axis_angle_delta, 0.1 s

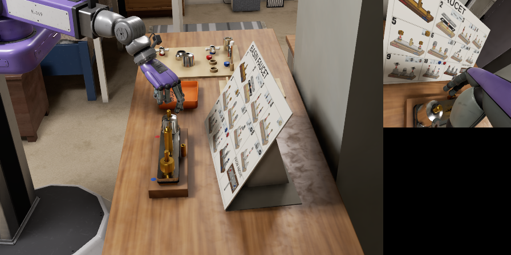R 609 -266 137, 0 1 -100, 84 -55 0, 55, tips 15 12 122, 23 83 123, 6 82 123, -9 31 78, -18 32 70. Camera 832 -1480 824, -11 84 -53, 99 11 -4

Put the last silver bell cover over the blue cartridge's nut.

position: 0.6 3.2 0.8; rotation: 0.00 0.03 1.00 1.0; gripper: 5.6; thumb: 0.0 0.0 0.0; index: 0.0 0.1 0.0; middle: 0.0 0.0 0.0; ring: 0.0 0.0 -0.1; little: 0.0 0.1 0.1
